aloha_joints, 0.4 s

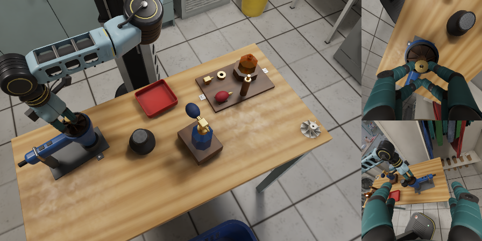R joints -6 61 42 133 100 -82 105, 415 -281 411, 58 56 -60, 44 -83 -34, 112, tips 19 -66 131, 19 66 131, -19 66 131, -19 -66 131. L joints 78 2 -77 61 -106 95 116, 531 -26 196, 0 0 -100, 51 86 0, 19, tips 19 17 131, 19 -18 131, -19 -5 127, -19 6 127. Torso joints 822. Base. Camera 833 353 824, -46 -6 -89, -6 100 -4
[1.366, 0.029, -1.349, 1.060, -1.856, 1.653, 2.032, 0.17, 0.019, 0.017, 0.131, 0.019, -0.018, 0.131, -0.019, -0.005, 0.127, -0.019, 0.006, 0.127, -0.103, 1.068, 0.729, 2.316, 1.751, -1.423, 1.831, 1.00, 0.019, -0.066, 0.131, 0.019, 0.066, 0.131, -0.019, 0.066, 0.131, -0.019, -0.066, 0.131, 0.822, 0.000, 0.000, 0.000]

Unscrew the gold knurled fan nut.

[1.338, 0.053, -1.298, 1.077, -1.901, 1.682, 2.657, 0.26, 0.019, 0.023, 0.131, 0.019, -0.024, 0.131, -0.019, -0.013, 0.128, -0.019, 0.014, 0.128, -0.102, 1.070, 0.728, 2.312, 1.753, -1.423, 1.830, 1.00, 0.019, -0.066, 0.131, 0.019, 0.066, 0.131, -0.019, 0.066, 0.131, -0.019, -0.066, 0.131, 0.821, 0.000, 0.000, -0.001]
